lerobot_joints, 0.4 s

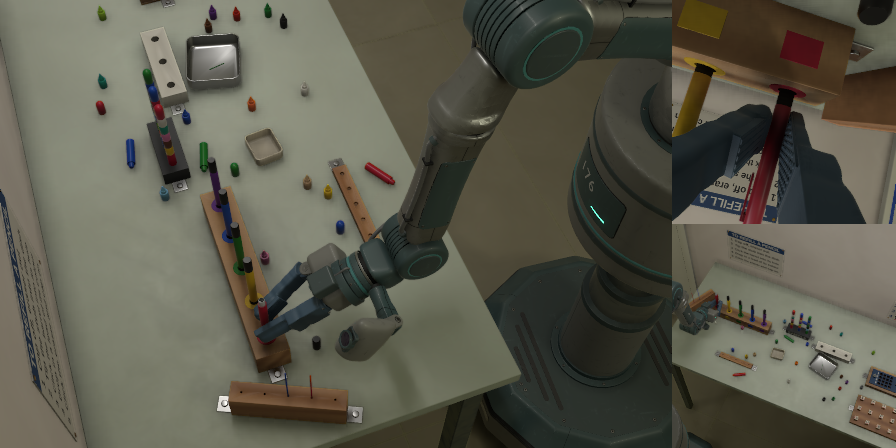R joints -12 59 110 7 -53 -1, 723 117 80, 89 8 -45, -9 100 0, 12. Torso joints 235. Base. Camera 755 701 1217, -13 -54 -83, -97 24 -1
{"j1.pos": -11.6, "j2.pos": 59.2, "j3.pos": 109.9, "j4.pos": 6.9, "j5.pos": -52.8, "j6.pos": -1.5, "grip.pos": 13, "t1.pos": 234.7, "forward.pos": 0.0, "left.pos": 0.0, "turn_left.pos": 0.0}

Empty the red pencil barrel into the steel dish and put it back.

{"j1.pos": -11.6, "j2.pos": 55.0, "j3.pos": 112.0, "j4.pos": 7.2, "j5.pos": -50.7, "j6.pos": -1.8, "grip.pos": 0, "t1.pos": 234.9, "forward.pos": 0.0, "left.pos": -0.1, "turn_left.pos": 0.0}
